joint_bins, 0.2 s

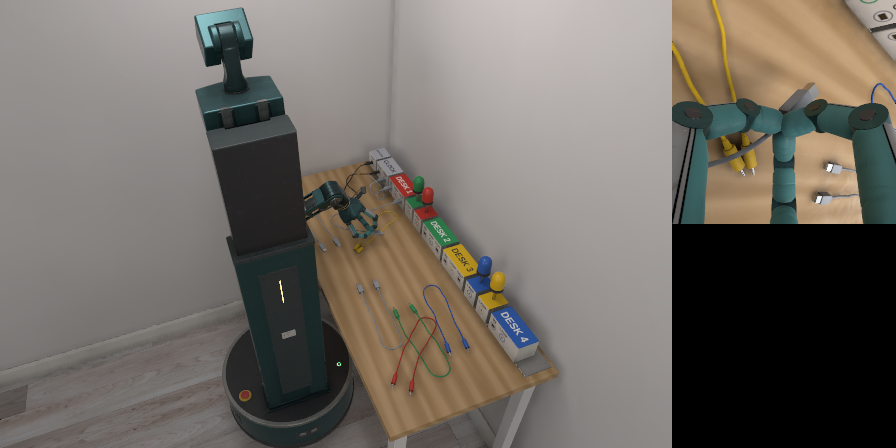R joints 99 -6 125 23 -90 76, 23 -375 66, -37 -54 -76, -93 13 35, 1, tips 0 -9 137, 5 3 135, -9 5 137. Torso joints 639. Base. Camera -1189 141 1287, 71 -23 -67, -34 -94 -4

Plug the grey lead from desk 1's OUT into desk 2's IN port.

127 128 128 127 129 129 10 128 128 128 128 128 128 128 128 128 128 128 128 128
